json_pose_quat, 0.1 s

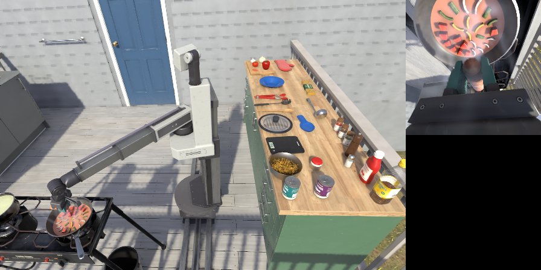R 752 458 925, 24 -7 -97, 26 97 0, 28. Base. Camera 58 1275 1962, -9 -77 -63, -99 16 -6
{"arm": {"position": [0.752, 0.458, 0.925], "rotation": [0.125, 0.131, 0.983, -0.018], "gripper": 0.028}, "base": [0.000, 0.000, 0.000]}

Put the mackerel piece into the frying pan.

{"arm": {"position": [0.752, 0.458, 0.897], "gripper": 0.025}}
